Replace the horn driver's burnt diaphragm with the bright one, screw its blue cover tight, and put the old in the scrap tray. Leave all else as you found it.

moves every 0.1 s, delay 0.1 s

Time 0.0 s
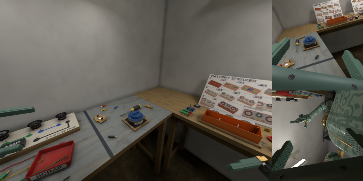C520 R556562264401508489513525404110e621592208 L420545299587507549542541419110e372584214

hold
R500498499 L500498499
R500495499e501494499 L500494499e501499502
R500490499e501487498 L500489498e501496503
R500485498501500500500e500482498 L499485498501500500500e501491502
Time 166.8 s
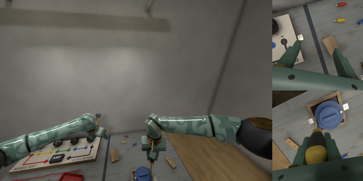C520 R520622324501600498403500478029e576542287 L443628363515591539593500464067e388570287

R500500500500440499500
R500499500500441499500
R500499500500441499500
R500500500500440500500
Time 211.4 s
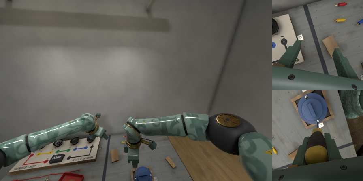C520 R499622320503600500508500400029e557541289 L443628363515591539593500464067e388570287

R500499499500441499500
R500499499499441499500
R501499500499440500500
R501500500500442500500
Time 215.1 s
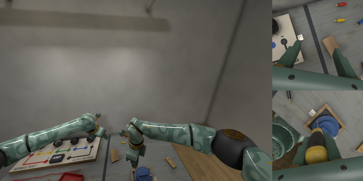C520 R499623321498600501534500594029e564554289 L443628363515591539593500464067e388570287

R500498499500454500500
R500499499500443499500
R500499500500441499500
R500499501500441500500
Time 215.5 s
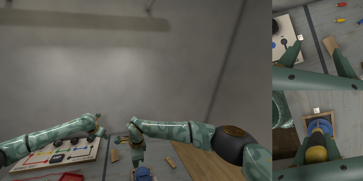C520 R499622321498600499458500591029e562550289 L443628363515591539593500464067e388570287

R500499500500441500500
R500499499500441499500
R499499500500441499500
R499499500500441500500
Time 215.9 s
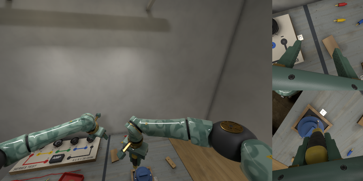C520 R499622321500600498403501525029e560547289 L443628363515591539593500464067e388570287

R500499499500441500500
R500499499500441500500
R500499499500440500500
R500500500500441499500
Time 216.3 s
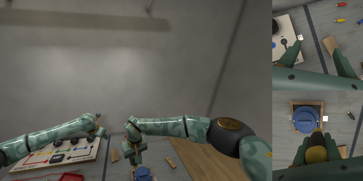C520 R499622321501600498414500449029e558544289 L443628363515591539593500464067e388570287

R500499500500441499500
R500499499500441499500
R500499499500441500500
R501499499500441500500
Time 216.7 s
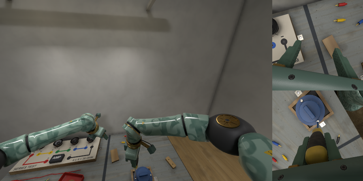C520 R499622320503600501497501400029e557541289 L443628363515591539593500464067e388570287

R501499500500442499500
R500500499499441499500
R500500499499440499500
R500499500500441499500
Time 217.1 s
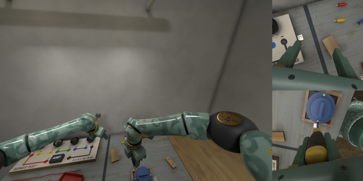C520 R499622320502600502576500435029e557539289 L443628363515591539593500464067e388570287

R501499500500442499500
R501500499500442500500
R500502499499449500500
R500502500500489500500
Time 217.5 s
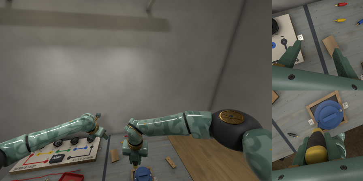C520 R499623320500600503599500512029e558538289 L443628363515591539593500464067e388570287

R499502500500534500500
R499502500501555500500
R500502499501560501500
R500501500501561501500e501509501
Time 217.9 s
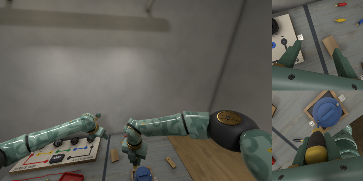C520 R499623320502600503586500449029e557539289 L443628363515591539593500464067e388570287

R500501500500560501500
R500501500500560501500
R500501500501559501500
R500501500501560501500
